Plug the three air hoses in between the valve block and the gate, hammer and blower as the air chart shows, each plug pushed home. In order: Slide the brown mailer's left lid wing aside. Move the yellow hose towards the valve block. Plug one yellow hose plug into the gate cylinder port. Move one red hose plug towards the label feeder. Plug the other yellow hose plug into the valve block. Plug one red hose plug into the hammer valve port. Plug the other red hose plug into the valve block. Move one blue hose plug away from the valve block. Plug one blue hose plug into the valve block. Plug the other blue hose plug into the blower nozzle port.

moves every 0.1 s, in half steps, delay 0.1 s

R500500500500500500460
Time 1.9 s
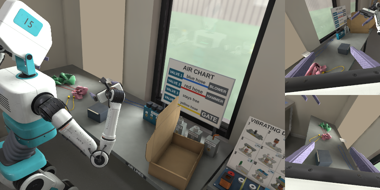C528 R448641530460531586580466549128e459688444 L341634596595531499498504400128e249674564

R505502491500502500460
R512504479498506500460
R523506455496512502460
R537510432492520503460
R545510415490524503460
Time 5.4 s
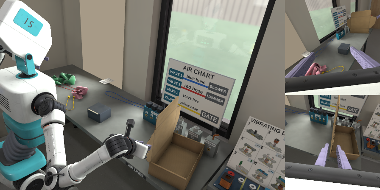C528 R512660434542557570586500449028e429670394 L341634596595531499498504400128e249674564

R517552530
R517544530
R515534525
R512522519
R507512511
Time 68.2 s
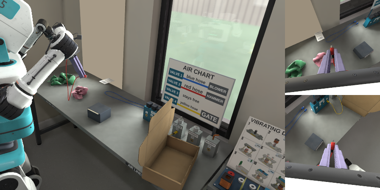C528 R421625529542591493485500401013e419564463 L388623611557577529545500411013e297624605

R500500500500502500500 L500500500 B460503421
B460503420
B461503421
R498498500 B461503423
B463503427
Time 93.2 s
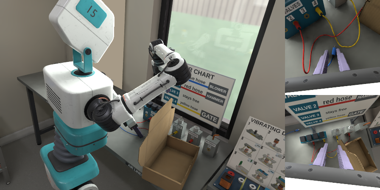C528 R540632522531594515543500410034e534571438 L510714521548586517533500406028e436645572

L495464507
L488442523500504498500
L483430544500506500511
L477434569502510500500e439442553
R498502500500500500503 L475450583502512500500e416442557
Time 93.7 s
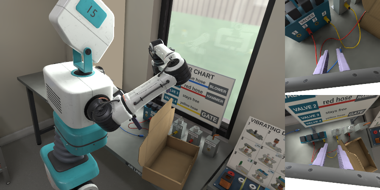C528 R540632522531594515544500410034e534571438 L506700529549586515530500405028e432638578

R488510501500502500500 L474464593500514500500e399452549
R476522503500504500500 L474476597500514500500e392458540
R460544504500508498500 L475482601500514500500
R446562504502510498500 L477486603500514498500
R438572505502510498500 L483488604500516498500
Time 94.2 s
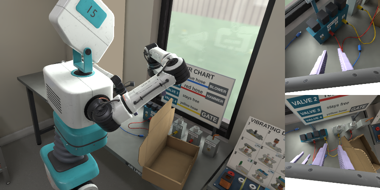C528 R533639522532594514540500408037e533572441 L499692555552585509517500401039e405625590

R438578503500510500500 L491490604502516498500
R440584500500510500500 L501494602502516496500
R444584500500510500500 L513498603501518494500
R447586498500508500500 L529508599501518492500e500496500
R451588497502506500500 L542520592501516492500
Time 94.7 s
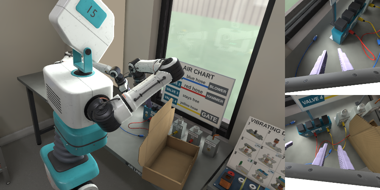C528 R516662523535593511531500405037e530576453 L500690584556583500501500400039e388621591

R455590495502506500500 L557532580501514492500
R459592494500506500500e479536552 L564540570501514490500
R465594494500506500500 L561542558501512492500
R473594495500504500500 L553538547499510492500
R485586494500502500500 L541528530499508494500
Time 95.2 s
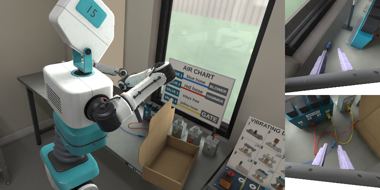C528 R505687521536593509525500403037e526585467 L515699604562578492488499401039e401627590

R495572494 L526520515
R499550494 L511510505502502500500
R504530496
R502512500
hold
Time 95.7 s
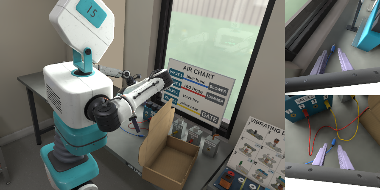C528 R504702520536593509524500403037e525596473 L520703608563577490485500401039e409632588

R500500500
R500500500500502500500
hold
R502502500500500500494 L502502500
R508514499500502500500 L512512497
R514530499500506500500 L521526494500502500500
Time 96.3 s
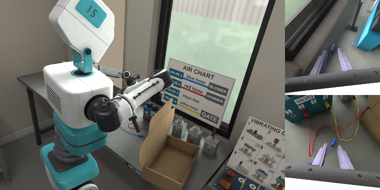C528 R504703520536593509523500403037e525596473 L520703608563577491485500401039e409632588

R518542498500506500500 L529536493
R520544500500506500500e501526506 L530540495500502500500
R516538500e499520506 L524534497
R508528501 L516526498
R504514500 L508514499
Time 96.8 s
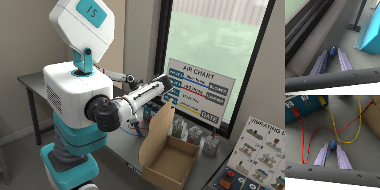C528 R509713520537593506519499402031e525603474 L527712606563577489484499401039e418638584

hold
hold
R500500500502500500469 L500500500500500500461
hold
hold
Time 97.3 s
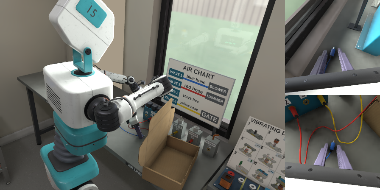C528 R510715520537593507519500402031e526604474 L528714606563577489484500401039e420639583

hold
hold
R500500500
R500496500 L500498500
R498482500 L498486500
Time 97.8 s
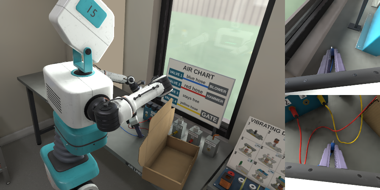C528 R510715520537593507519500402013e526604474 L528714606563577489484500401013e420639583

R498464498 L494470503500498500500
R500434498 L486448503500496500500
R500410498 L480432502500492500500
R500396498 L472422503500486502500
R500394498e497432470 L466422506500482502500
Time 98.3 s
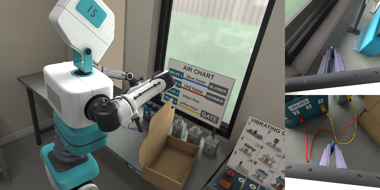C528 R509701520537593508519501402013e527595470 L525703607564577492487500401013e414633587

R502394500 L461422508498476502500
R504394502 L454424507498470502500e441442512
R504398502 L450428507498466502500e445448508
R504406502498502500500 L449432508498464502500e448458504
R508414503 L449434510498464502500e454466501
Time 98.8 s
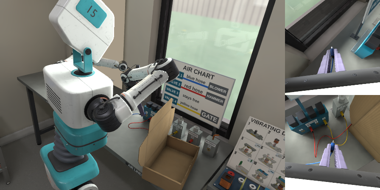C528 R510671520537593508519501402013e527578460 L514682608563577508513500401013e398618591

R511422505500504500500 L449434508498464502500e459468496
R513428505500504500500 L450430505498462502500
R515432504500504498500 L450430503498462504500
R517436506500506498500 L450428503498462504500
R517440506500508500500 L450426501498462502500
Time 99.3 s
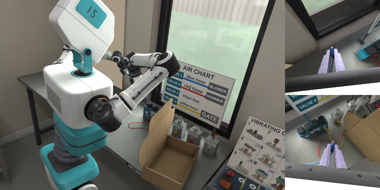C528 R513650521537593506516500401013e525570454 L499663610555579528546500411013e387609591

R519444506500508500500 L448424502498462502500
R519446506500508500500 L450424499498464502500
R519448506500508500500 L449424497496464504500
R519450506500508498500 L451424497496462504500
R519456506500508498500 L455432497496466502500e512462495
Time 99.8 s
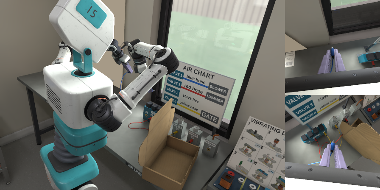C528 R518634522537593503508500400013e523566451 L485642610541580545574500433013e384602589

R517464506500506500500 L461442496498472502500
R511476505500504500500 L474458497498480502500
R506486503 L486474498498488502500
R504494502 L494488501
L498498500500498500500
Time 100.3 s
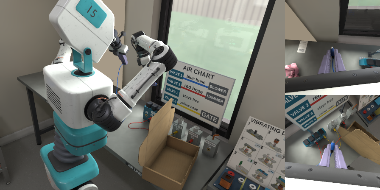C528 R521625524537593501504500400013e521564452 L476628610529581551588500452013e386596588

hold
R500500500500502500500
hold
L500500500
hold
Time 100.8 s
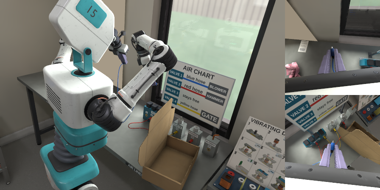C528 R522625524537593501503500400013e521564452 L476627610528581552588500452013e386595588

hold
hold
hold
hold
hold
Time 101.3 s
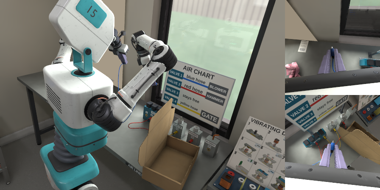C528 R521625524537593501503500400013e521564452 L476627610528581552588500452013e386595588

R513500507
R528500515500502500500 L500500498
R547502521500504502500 L500502496
R563504527500504502500 L499502494
R575506528502504502500 L501502492
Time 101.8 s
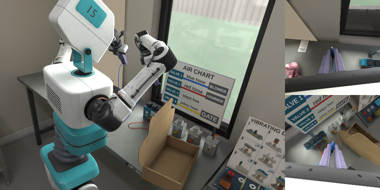C528 R527625527537593500501500400013e522566454 L476628609528581552588500452013e386595588

R581506527502504502500 L501504490
R587506519500504502500 L503506488
R588510511500504502500 L503506488
R586514499 L504508485
R585516485502502502500 L506508483
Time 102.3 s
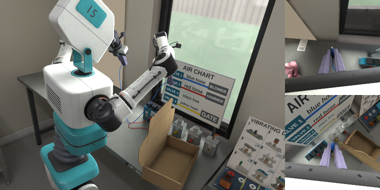C528 R550627532533594499497499400013e525573459 L476629606528581552588500452013e387595588

R581518471 L508510481
R578522459500500502500 L512514479
R571528452 L516520476
R567534449500498500500 L517524474500502500500
R563538447500496500500 L521528470
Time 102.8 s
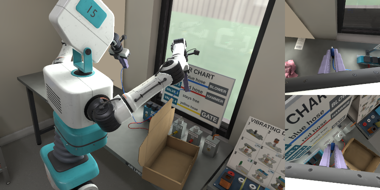C528 R572633524531595499496500400013e533579452 L479632601528581552588500453013e390595589

R559540445500494500500e529512449 L523530469502502500500
R556544444500492498500 L525534467502504500500
R552546444502492498500 L526540463
R548548443504490498500 L526544459500504498500
R546548441504486498500 L526546457500506498500
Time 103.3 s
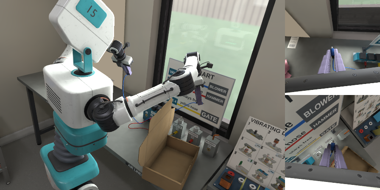C528 R588645509532595501502500400013e541584437 L485642592530580552587500450013e398597589

R542552441506482499500 L525550455502506498500e536506498
R538554442508480499500 L527554451502506500500
R534554442508478499500 L527560449500506500500
R526554445510474499500 L526562447500506500500
R519552452510472501500 L525562449502508498500
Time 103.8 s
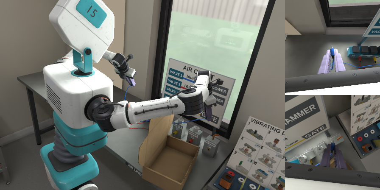C528 R599659492533594513520506402013e546592416 L492656579533579551584500446013e409600589

R512552459510472501500 L525560453502508498500
R507550467510472501500 L524556457500508498500
R499548474510470503500 L524554459500506500500
R496548478509470505500 L524556463500508500500e543524485
R496550482509470505500 L524558465500508500500e539522486
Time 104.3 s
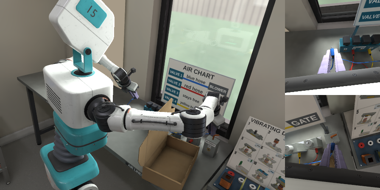C528 R602674482526592530546516412013e545603398 L499673566537578550580500440013e423608586

R497558488506470503500 L527562469500508498500
R497564494504472502500 L529566475500508498500
R498570498502474502500 L532570482500508500500
R496572502502478502500e508528519 L531572489500508500500
R496568504500484502500e505524524 L528566497
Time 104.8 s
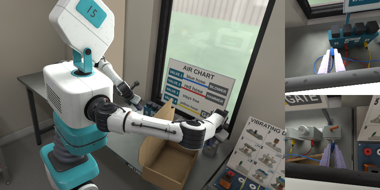C528 R601690479513591540567522429013e545612396 L507690559540578547576500435013e433617582

R496560504500490500500e504522518 L523556506498504500500
R498544504 L515538508
R498528502 L507524505
R498512500 L502512502
hold
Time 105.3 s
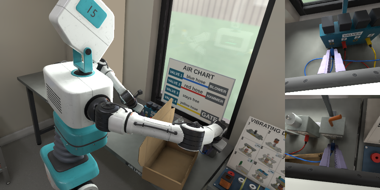C528 R600704480509591541572523435013e547617400 L512704559542579546574500433013e436624580

hold
R504500504
R509498507
R511500511
R511500513
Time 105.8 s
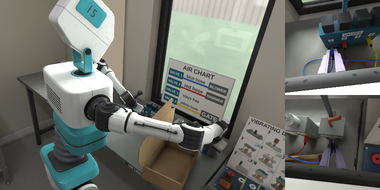C528 R601705481509591541572523435013e547618402 L512704559542579546574500432013e436625580

R511496513502500498500
R516492516504502496500
R518490520505502493500
R520488522507502493500 L502500502
R520486522509502493500
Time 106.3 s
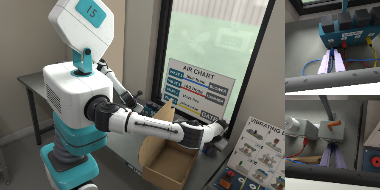C528 R603705483509591541573522435013e547618405 L512704559542578546574500432013e436625580

hold
hold
hold
R505494508504500498500
R500498500500500500500
R498500498
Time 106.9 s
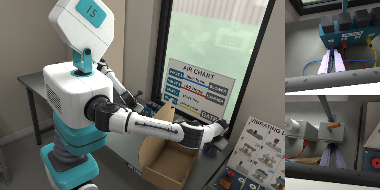C528 R604705483509590542573523435013e548619405 L513704559542579546574500432013e436625580

R498500498
hold
hold
R500500500500500500514 L502500504502500498500
L507500505504500498500
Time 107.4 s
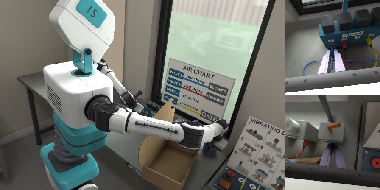C528 R604705483509590542573523435013e548618405 L513704560542578546574500432013e436625580

L507500505
R500498500 L507498505502502498500
R500488496 L509498509
R501476492 L511498513
R503464488 L512498515502498498500
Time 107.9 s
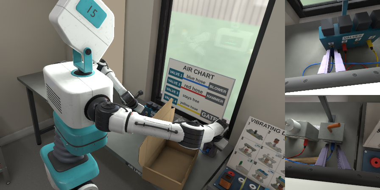C528 R604703483509590542573523435027e547618404 L515704562544577547573500432013e436625579

R503456488 L514496519504498496500
R501464490 L517494524506498495500
R501478494 L517494526506498495500
R502492498 L517494526e506492497
Le506492497
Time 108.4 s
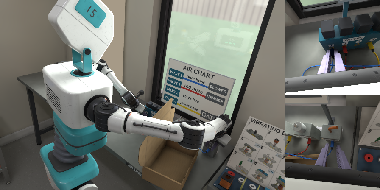C528 R604694480510590542573522435027e547614400 L516704563544576547573500432013e436625579

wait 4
R502502502
hold
hold
R500502502 L505496510504498498500
L498498500502500500500
L498500496500500500500
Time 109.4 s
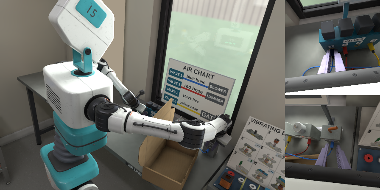C528 R604695480509590542573523435027e547614400 L517704564543577547574500432013e436624579

R500500500
hold
hold
L498500498500500500514
hold
L500500500
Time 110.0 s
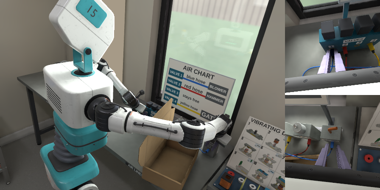C528 R604695480509590542573523435027e547614400 L517704564544576547574500432014e436624579

R500498498 L500498500
R500486496 L496488498
R501470494 L491476493
R500446486 L483452490500502500500
R498428478502500496518 L474430487500504500518
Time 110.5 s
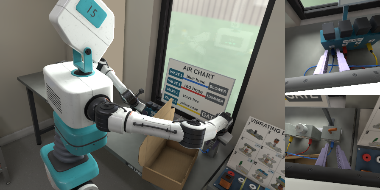C528 R604690479509590542573523435027e546613399 L515701562544577547573500432027e436623580

R497424474501502492500 L465420494502504500500e468454522
R497432470501502488500 L456418501502506500500
R496436464502502484500 L448422506502510498500
R494436460504504483500 L445426508502510498500e430452526
R494440460502502484500e468494443 L449436508502510500500
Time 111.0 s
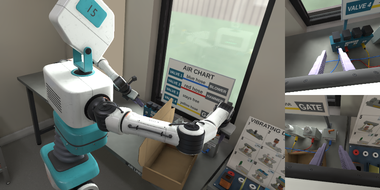C528 R603670470521588543573515434045e541607386 L503679562548575545568500427045e425612586

R496450462500502486500 L456450507502508500500
R499464474501502490500 L468468505500506500500
R498480484501500494500 L480482504500504500500
R499490494
L498498500
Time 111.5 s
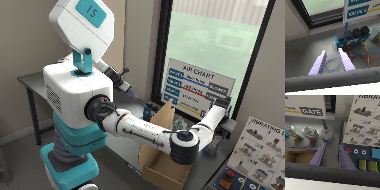C528 R602660463531584544574508433045e535607375 L494668563552574542563500423045e410604589

hold
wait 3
R500500498
hold
hold
hold
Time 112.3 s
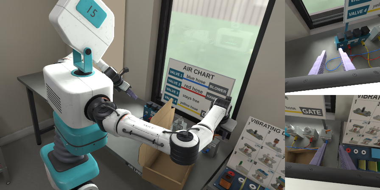C528 R602660463530584544574509433045e535607375 L494668563552574542564500423045e410604589

hold
hold
hold
hold
hold
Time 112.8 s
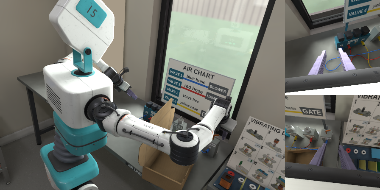C528 R602660463530584544574509433045e535607375 L494668563552574542564500423045e410604589

hold
hold
hold
hold
hold
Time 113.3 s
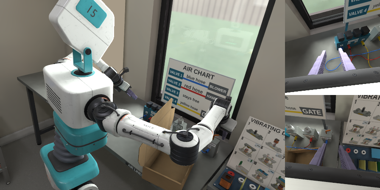C528 R602660463530584544574509433045e535607375 L494668563552574542564500423045e410604589

done
